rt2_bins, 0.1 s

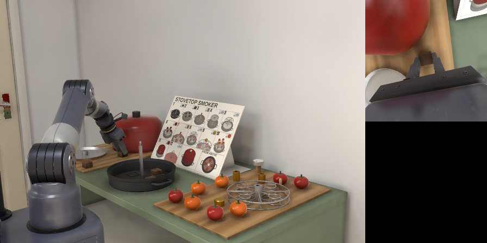R 596 505 38, 47 7 -88, 12 -99 -1, 32. Base. Camera -413 -1142 562, 62 75 -20, 77 -64 -3

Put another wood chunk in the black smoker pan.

0 128 127 134 128 128 128 194 128 128 128
